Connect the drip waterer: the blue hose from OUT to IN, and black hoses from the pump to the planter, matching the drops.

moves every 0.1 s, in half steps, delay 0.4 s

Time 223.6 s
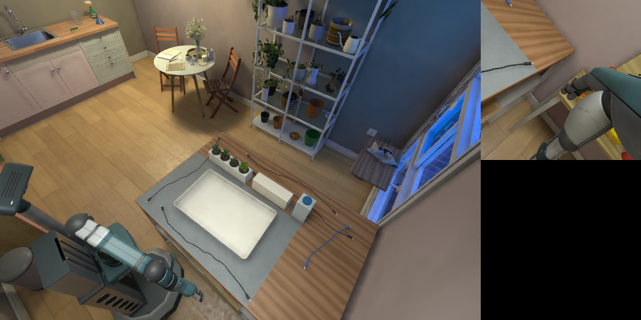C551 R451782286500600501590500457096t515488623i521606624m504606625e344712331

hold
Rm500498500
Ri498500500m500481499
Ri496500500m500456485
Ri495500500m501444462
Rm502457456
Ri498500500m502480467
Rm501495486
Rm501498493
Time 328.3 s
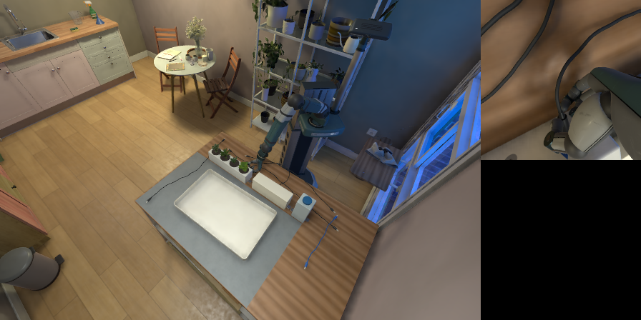C551 R522824492416555501550577460007t517529606i519560608m506543574e588695522

Rt500505499i500498498m500500498
Rt500508497i501495496m500500497
Rt500507497i501494496m500500497
Rt500505498i501494497m500500497
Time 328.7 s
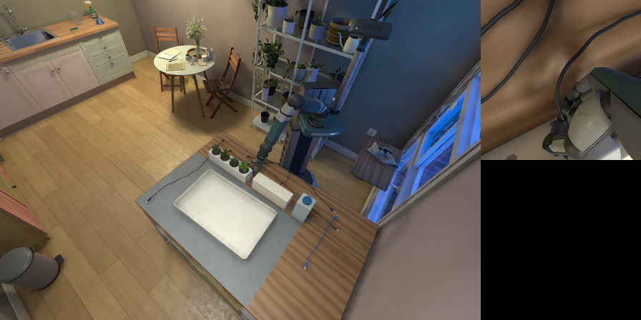C551 R523824492416555501550577460006t517527606i519555608m506543574e588695522

Rt500502500i500496499m500500497
Rt501502500i501495499m500500497
Rt500504499i501494498m500500497
R499498498t500505498i501493497m500500497
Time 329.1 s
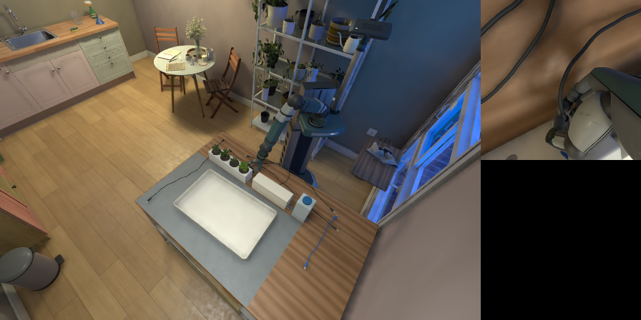C551 R522824492416555501550577460000t518534604i519553606m507543571e588695522

Rt500507497i501492496m500500497
Rt501508497i502491495m500500497
Rm500500497
Rt501513494i501488492m500501498
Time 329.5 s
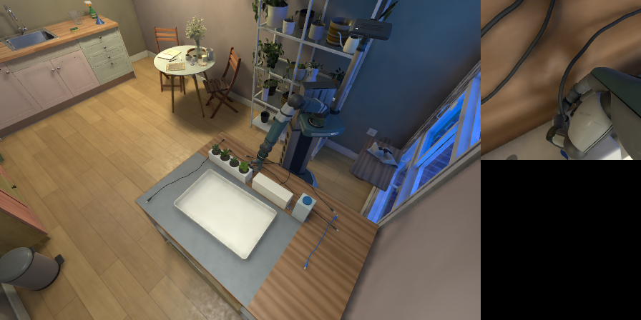C551 R523824492416555501550577460000t518535605i519551607m507543568e588695522

R497498497t501516492i503485489
R494498495m500501499
R492496494
R491494492t502516491i503486490
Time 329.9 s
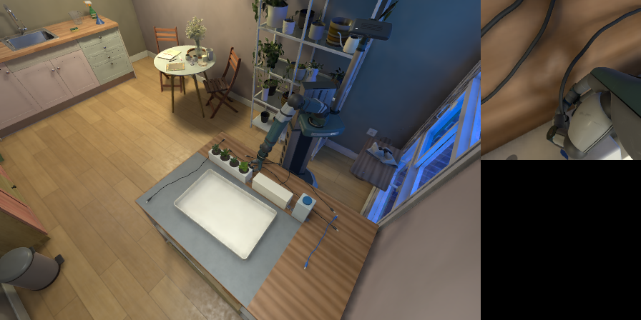C551 R523824492416555501550577460000t518536605i520549607m507543564e588695522

R490492488m500501500
R487494485t502516491i503486489
R487496483499498502500
R485496484
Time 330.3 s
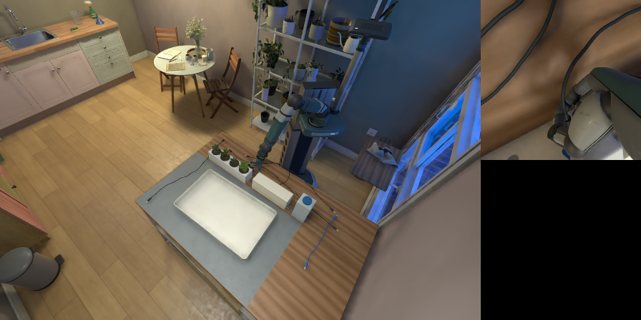C551 R522825492417555501550577460000t518538605i520547606m507544563e587696522

R485494484
R485494484500500500500
hold
hold
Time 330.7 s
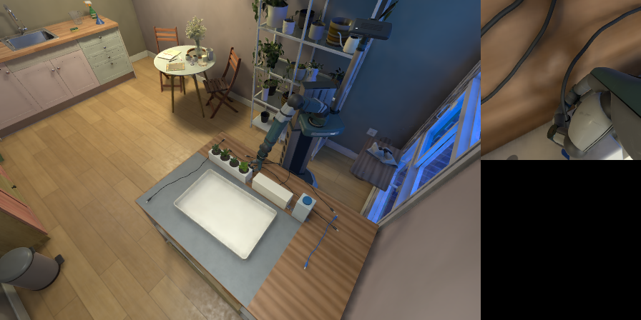C551 R522825492416555501550577460000t518538605i520547606m507545563e587696522

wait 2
R483492484
hold
R486492489t501515492i502490491m500499501
R495494497t500506497i500502497m500499505
R498494501t499496499i498515501m500499506
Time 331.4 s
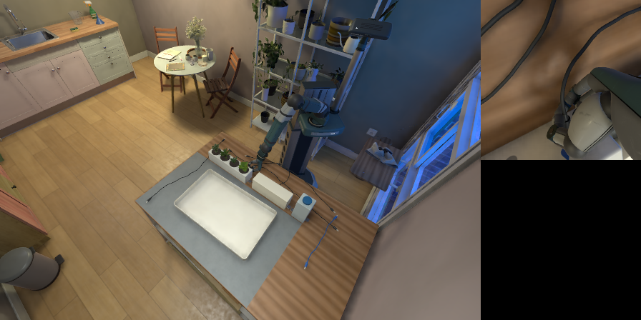C551 R522825492417555501550577460000t519537605i520546606m507545563e587696522

R498494501t498491502i497520502m500498508
Rt498489501i497520502m500500503
R497498505t497491501i498511500m500500502
R493500506500502500500t499496500i499503500m499501504
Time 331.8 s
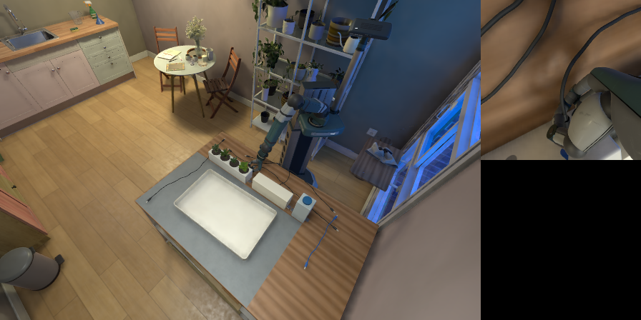C551 R523825492416555500550577460000t519537605i520548606m507544566e587696522

R492500500t500500499i500499500
R492500494
R493500490t500501500m500500501
R495498491
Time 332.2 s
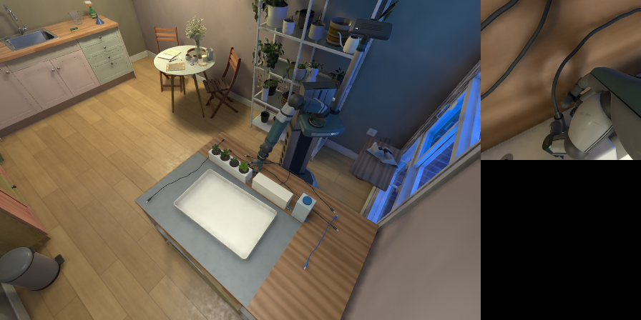C551 R523824491416555500550577461016t517525607i517569607m507544571e588695522

R498498494500500500500
R501500498
R501500498
hold
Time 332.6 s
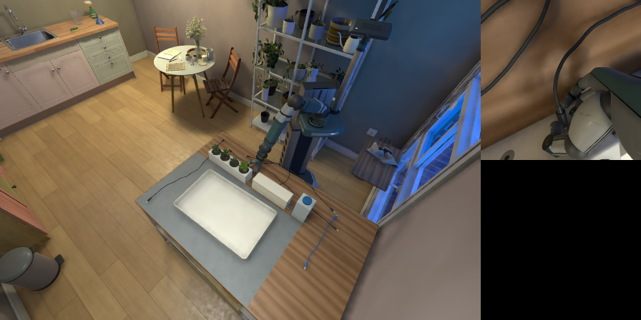C551 R521824490416555501550577460014t517526606i517568608m506544574e587696522

Rt501504500i501495500
hold
Ri501495500
Rt500503500i500495500
Ri500495500
Rt499498500i500495500
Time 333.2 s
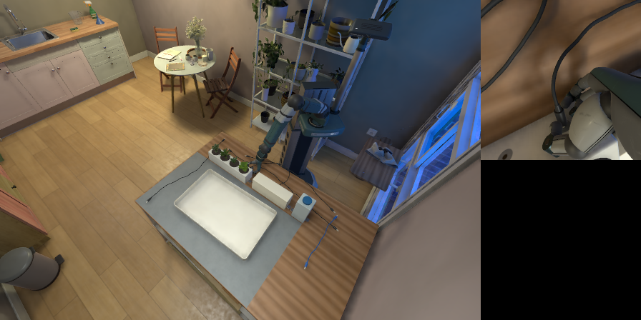C551 R521824490416555501550577460013t517527607i517567608m506544574e587696522

Rt500498500i500499500
Rt500500499i500498498m500500499
R500500500t501505498i501496497m500500497
Rt501508497i502493496
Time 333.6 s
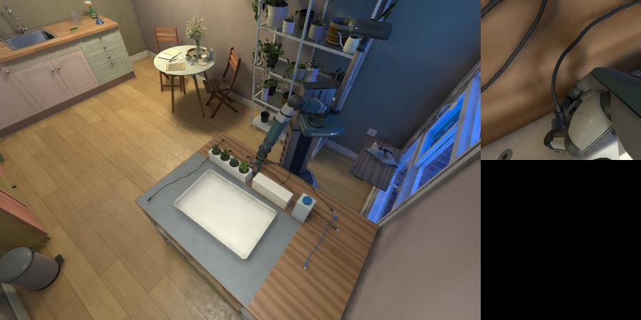C551 R521824490416555501550577460006t518531607i518561608m506544574e587696522

Rt501507497m500500497
Rt501509497i502491496m500500497
Rt501514493i502486492m500500497
Rt501515492i502485491m500500497
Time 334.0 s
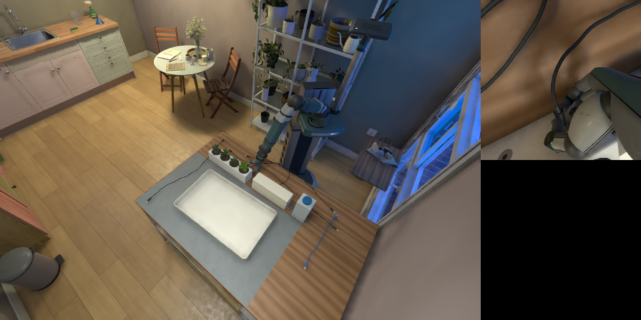C551 R521824489416555501550577460005t517531606i518558607m506544573e587696522

R500500500501496504500t501516491i502484490m500500497
R498500501500490508500i503483490m500500497
R496500501502486512500m500500497
R496500501502486512500m500500497
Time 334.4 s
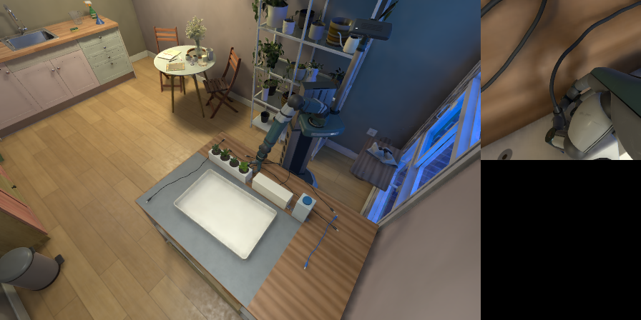C551 R521824489416555501550577460002t518533606i520558608m506544569e587696522

hold
hold
Ri504483489m500501499
hold
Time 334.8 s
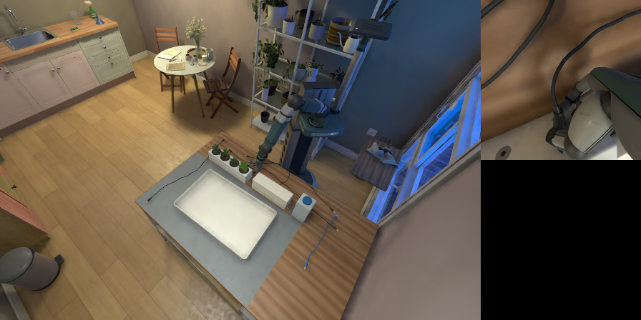C551 R521824490414550496548580463002t518534606i518558608m506544566e587696522

hold
hold
hold
R497498497
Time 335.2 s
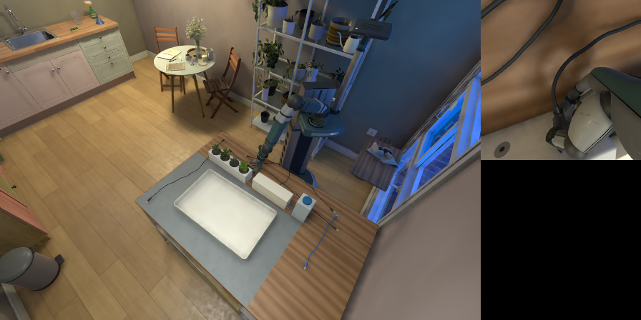C551 R520824490412548493547581465002t518534606i518558608m506544564e587696522

R494498495
R494498493
R493498492
R491498490
R491500490
R491498492
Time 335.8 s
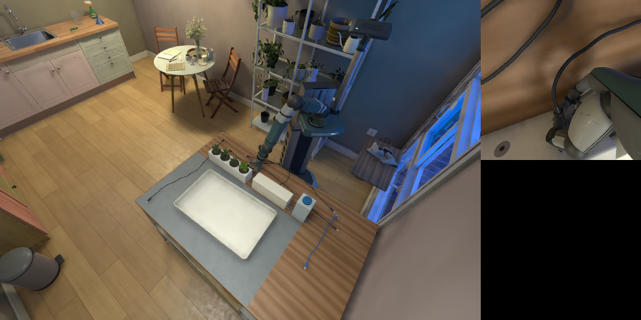C551 R520824489413548493547581465002t518534606i518558608m506545563e587696522

R492496494
R491496492
hold
hold
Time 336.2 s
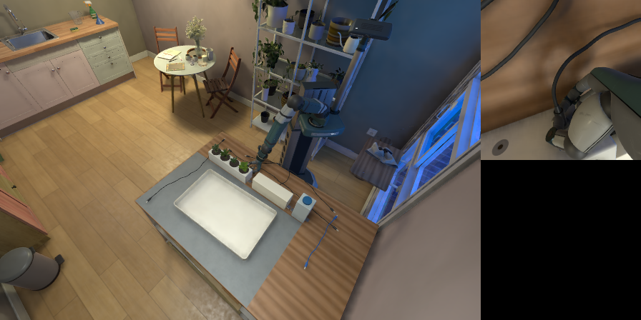C551 R519824488413548493547581465002t518534606i518558608m506545563e587697522

R489498493
hold
R493498496
R496498499
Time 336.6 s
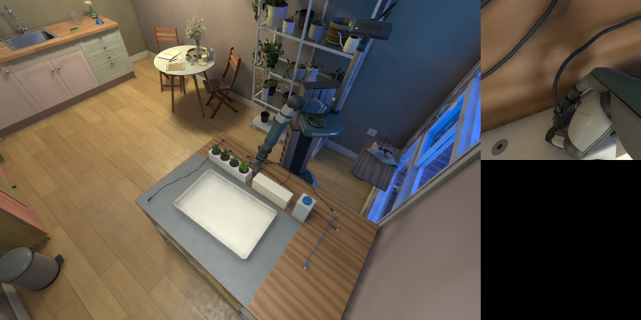C551 R519824488413548493547581465002t519534606i518558608m506545563e587697521

R501500502t500515493i504482488
R504500505
R504500507
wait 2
R502500499t501508496i502490494
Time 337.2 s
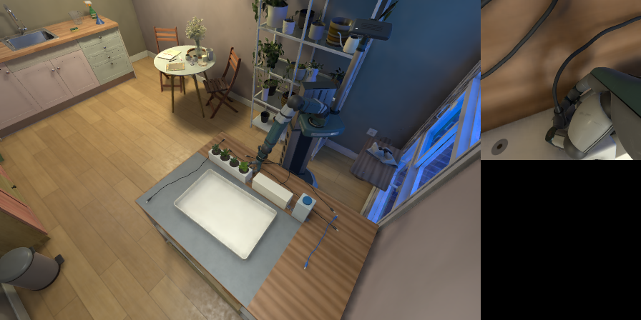C551 R519824488412548493547581465002t518534606i518558609m506545563e587697522

R499500498t501500500i500499500
R499500496t500498500i500502500
Rt500495502i500504500
Rt499489500i499512499m500499503
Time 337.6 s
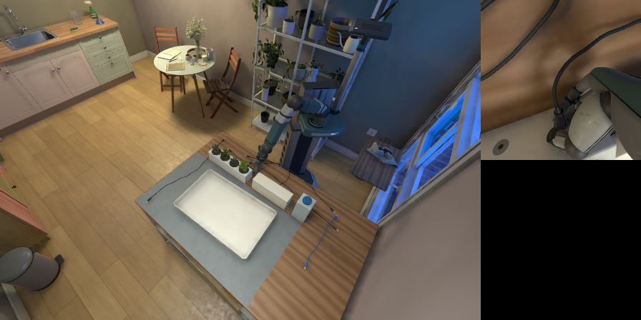C551 R520824489412548493547581465002t517534606i518558609m506545563e587697522

R500498500t499491499i498513498m500500506
R506494500t500495499i499508499m500500506
R511488503m500500506
R518482503498500501500i500499500m500499505
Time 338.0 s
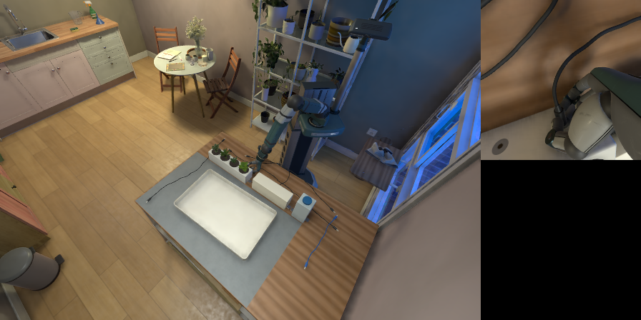C551 R519824488412548493547581465007t517531607i518561609m506545563e587697522

R521476506496504499500m500499504
R522478512491512498500i500499500m500500503
R520478517487520498500
R519480521484526496500
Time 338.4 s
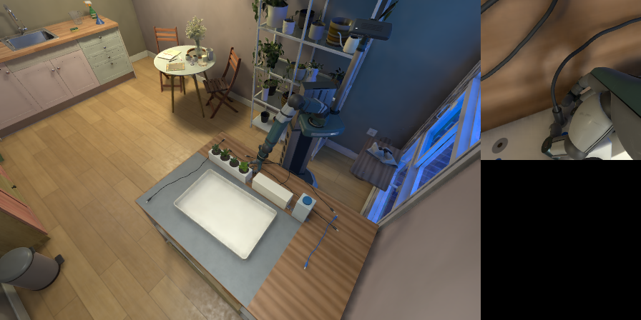C551 R521822489412548493547581465018t517524606i517571608m506544570e588695522

R518482524482530495500
R514486525482532495500
R508490527482532495500
R504492528480532498500
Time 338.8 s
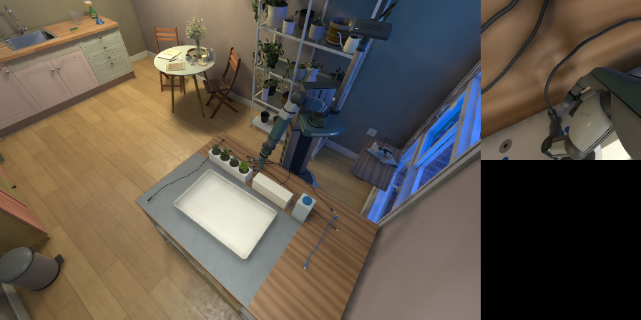C551 R525817492412548499543578454018t517524606i517570608m506544574e591690524

R500496529480532498500
R499500532482530497500
R497502530482530497500
R495504531482532495500
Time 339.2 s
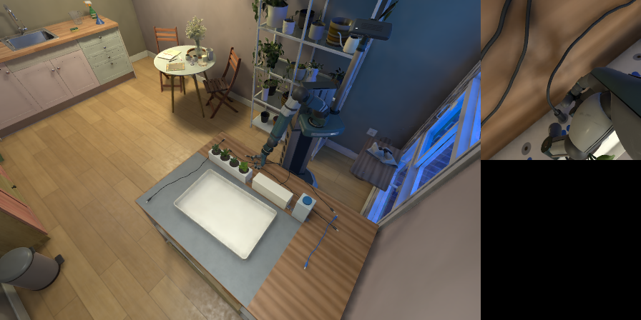C551 R528815498416552512533569435018t517524606i517570608m506544574e593686526

R495504531480532496500
R495504531480530498500
R494506529480530498500
R493506531480530498500
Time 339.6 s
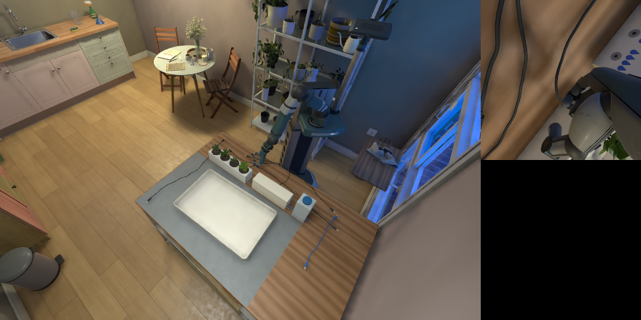C551 R528815504421557524518558420018t517524606i517570608m506544574e592685529

R495506531480530498500
R495506531480530498500
R493506531480530498500
R493506531479530498500
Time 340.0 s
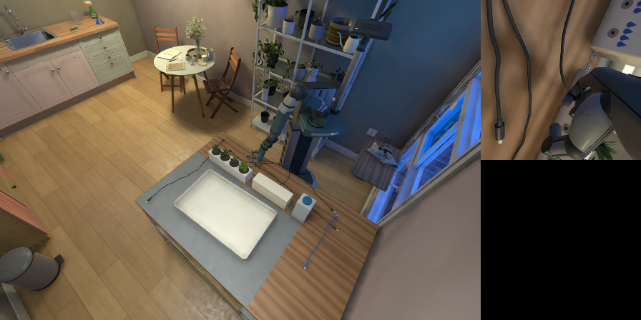C551 R527816511429563532499545411018t517524606i517570608m506544574e590685532

R495506531479530498500
R495506531479530498500
R493504533479530500500
R493504533479530500500
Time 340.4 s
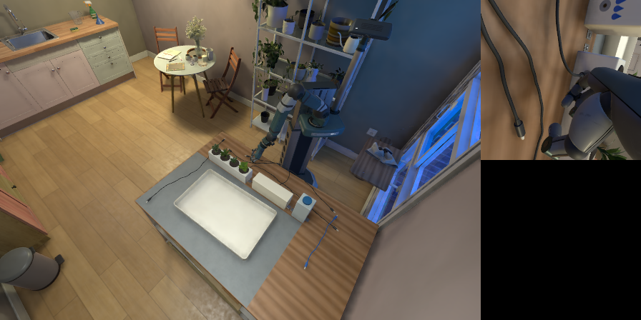C551 R526818518438569537479532407018t517524606i517570608m506544574e588686535

R493506533479528500500
R495506531479528500500
R494506529479526500500
R497504524483522499500
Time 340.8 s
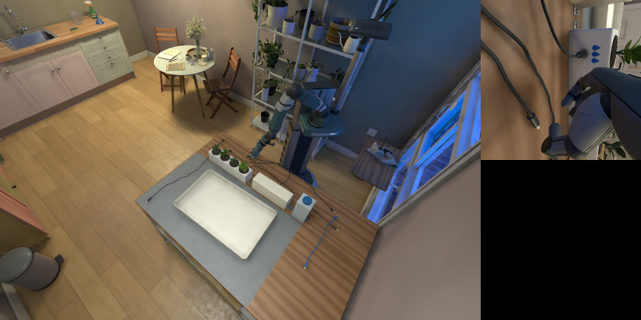C551 R525819524448576539459517411018t517524606i517570608m506544574e586687539

R498502520487516500500
hold
hold
R501500502500500500500
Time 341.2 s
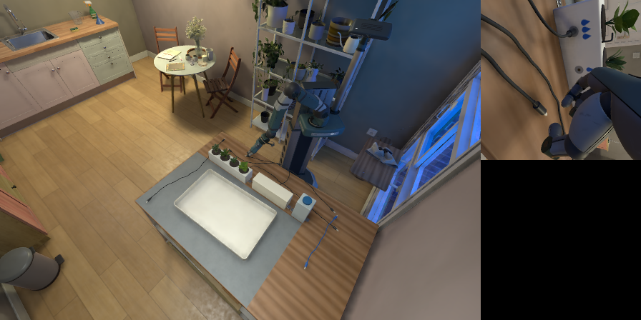C551 R524821530456582536441504419018t517524606i517570608m506544574e584689542

hold
R498502499
R493514492500498500500
R489526484
R486536481500496500500
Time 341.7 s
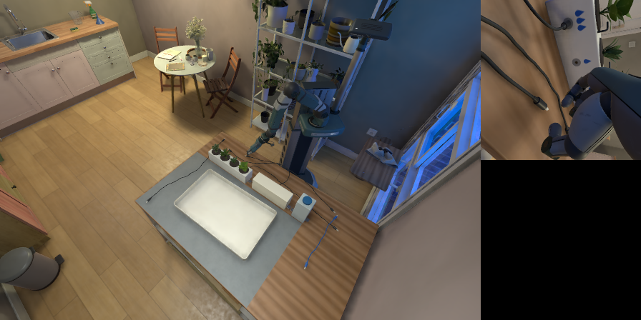C551 R524821532457583535437501422018t517524606i517570608m506544574e583689544

R486538481
R492536488500498500500
R498528494
R501520498
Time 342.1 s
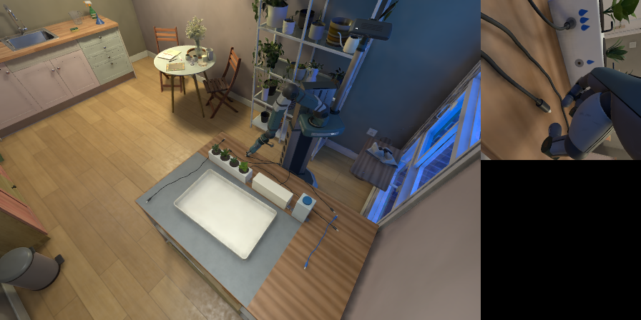C551 R523824531457583535438501422018t517524606i517570608m506544574e581692543

R500512500
R500506500
R500502500
hold
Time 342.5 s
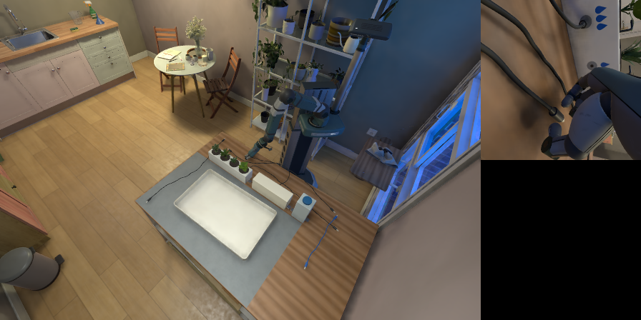C551 R521831528457584534439501421018t517524606i517570608m506544574e577699540

Rt500501500
Rt500505500i500495501
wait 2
Ri501495500
Rt501502500i501494500
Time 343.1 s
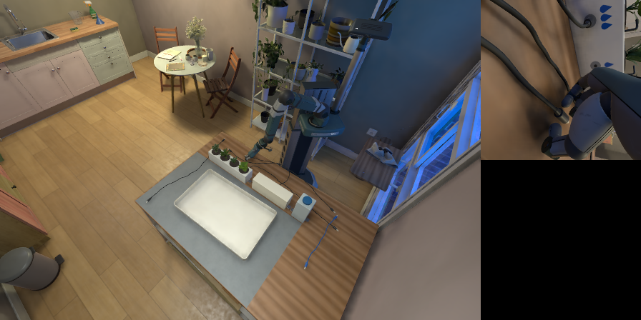C551 R521833528457583534439501421017t517524606i517569607m506544574e576700540

hold
Rt500503500i500495500
Rt500503500i501495500
Rt500503500i501495500
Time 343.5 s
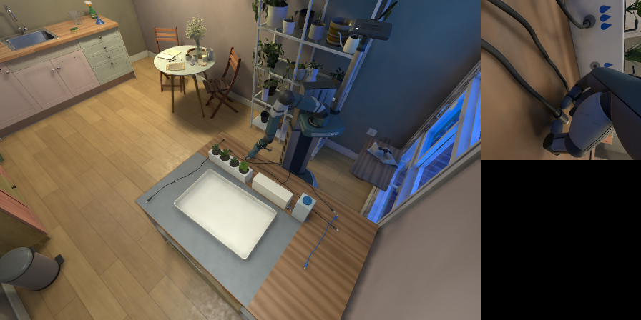C551 R521832528456583534439500421011t517529606i517565608m506544574e577700540

Rt500499500i500499500
Rt500501498i500497498m500500499
Rt501505497i501495497m500500497
Rt501508496i501493496
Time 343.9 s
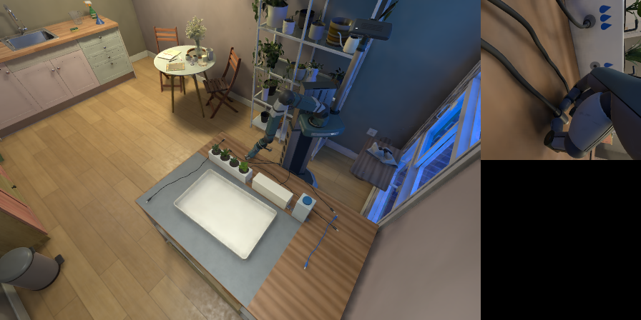C551 R521832528456583534439500421005t518531607i518560608m506544574e577700540

Ri501494497m500500497
Rt500507498i501492497m500500497
Rm500500497
Rm500500497
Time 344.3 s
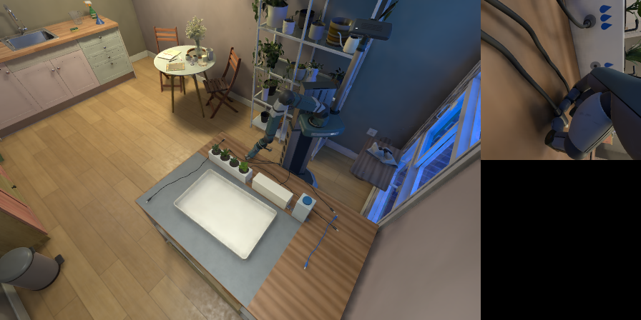C551 R521833528457583534439501421004t518532606i518558607m506544573e576700540

Rm500500497
hold
Rt501507497m500500497
R501496502
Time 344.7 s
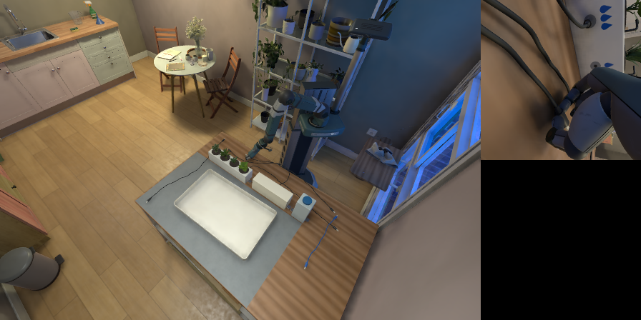C551 R521833528457583534439501421002t518534606i518558607m506544569e576700540

R501486502m500500497
R498476501504496501500t500506497m500501498
R496474499508492500500t500503499i501495498m500501498
R491476498513488500500t500502499i501496498
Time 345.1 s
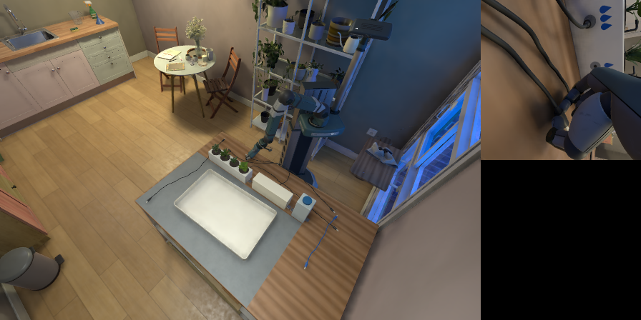C551 R521833528457583534439501421002t518534606i518558608m506544565e577700540

R487482498519482501500
R485484498523478501500m500500501
R485486498525476501500
R484488496525474501500
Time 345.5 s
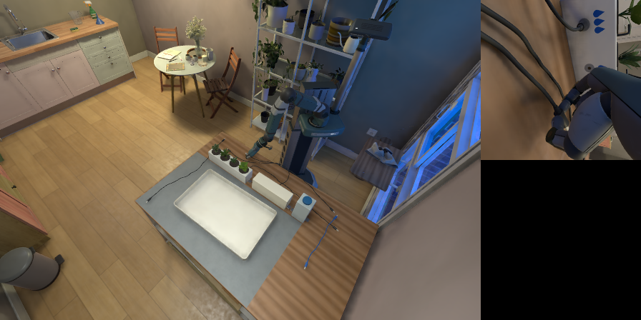C551 R520828528455582536442504418002t518534606i518558608m506545563e579696541

R484490496525474501500
R484490496525474501500
R484492496525474501500
R482494497525474501500
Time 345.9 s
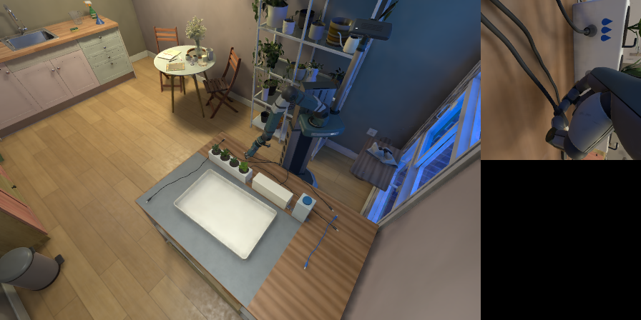C551 R517824528448575541456518412002t518534606i519558608m506545563e580694541

R480498498523474501500
R480500498523472501500
R480500498523472501500
R481502499523472501500
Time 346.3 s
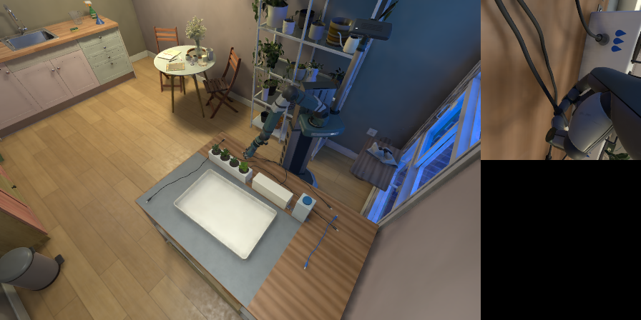C551 R513822527439567543474535410002t518534606i519558608m506545564e581693540

R479502500523472501500
R479502500523472499500
R479502498523472499500
R479500498523472499500
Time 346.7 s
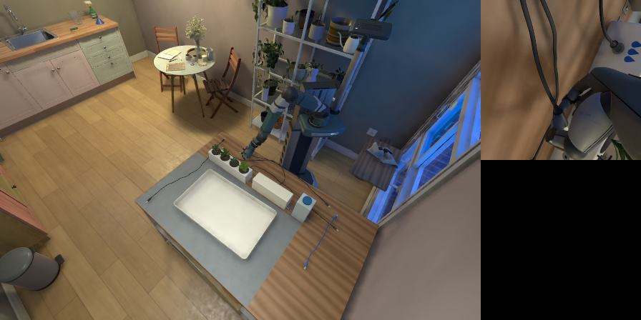C551 R509822526430559541492550414002t518534606i519558608m506545564e580694540

R481500499523472499500
R481500499521472500500
R479502500521470500500
R477502501523470499500
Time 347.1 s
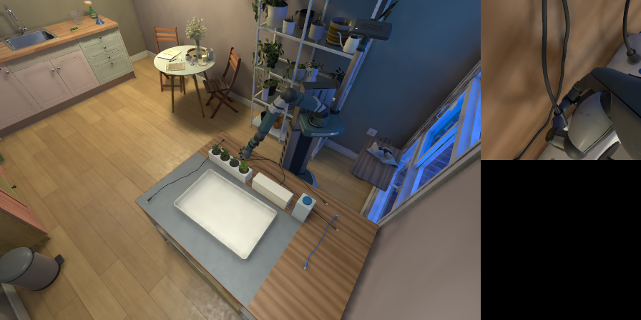C551 R504822526422552535509565424002t518534606i519558608m506545564e579696540

R477502501521470500500
R479502500521470500500
R479502500521470500500
R477500501520472498500
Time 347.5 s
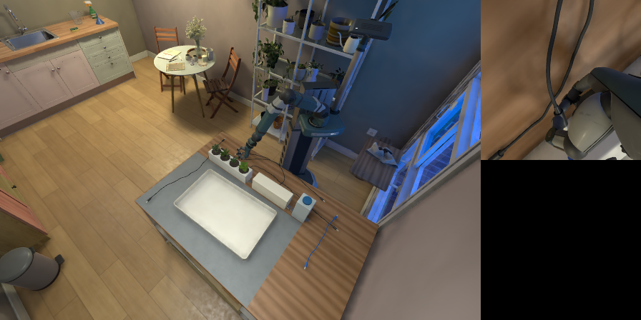C551 R499822525415547525524576440003t518534606i519558608m506545564e578698540

R480500502518474499500
R484500501515478500500
R487502500510484499500
R494502500506492500500
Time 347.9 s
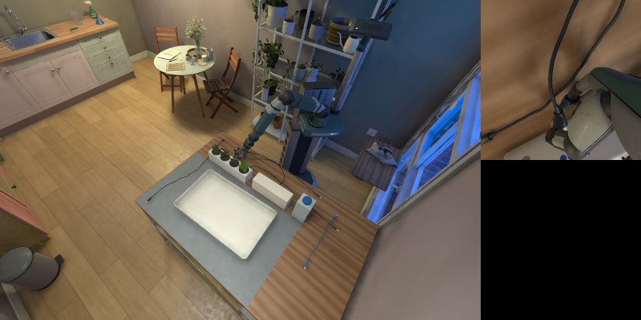C551 R494823525411544513536584459003t518534606i519558608m506545564e577700540

hold
R500498500500500500500
hold
hold
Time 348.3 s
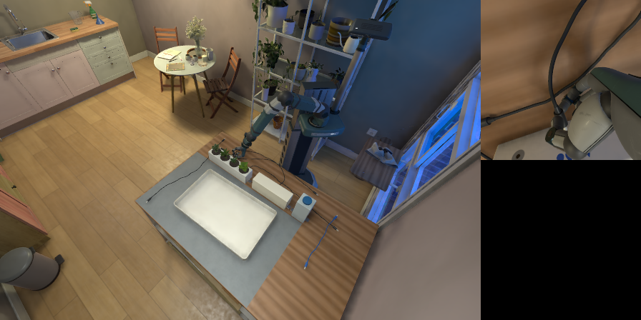C551 R491823525410544504542587473003t518534606i519558608m506545564e575702541

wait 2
R495504489
R487508479498502499500
R485506477497504497500
R486502481
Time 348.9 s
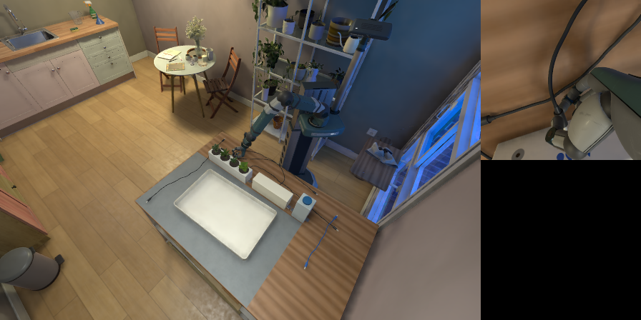C551 R491823525410544504541587473003t518534606i519558608m506545564e575702541

R489500484
R492500488
R493500492500500500500
R496500495
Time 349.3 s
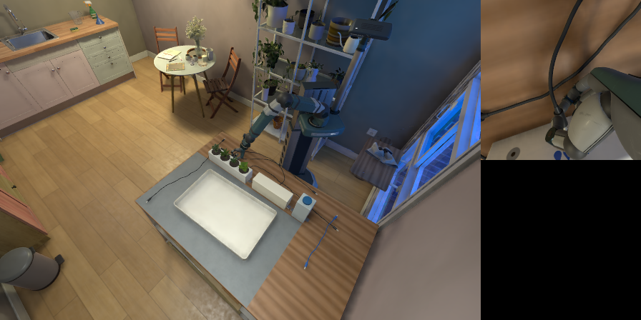C551 R489824521411545505542586471003t518534606i519558608m506545564e575705539

R499500496
hold
hold
hold
